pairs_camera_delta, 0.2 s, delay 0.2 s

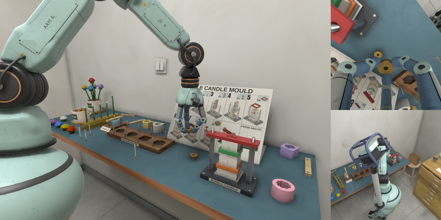R 85 66 645, 2 97 26, -90 -10 42, 23, tips 0 -19 146, 16 10 147, -17 11 146. Base. Camera 1174, -2 -97 -26

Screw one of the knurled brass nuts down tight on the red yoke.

position x=+56 y=-33 z=-64 rotation rx=-0.5 ry=-10.9 rz=-2.9 grip=-15 thumb thumb_x=+0 thumb_y=+13 thumb_z=-6 index index_x=-17 index_y=-11 index_z=-9 middle middle_x=+16 middle_y=-9 middle_z=-8 | base forward=+0 left=+0 turn_left=+0.0
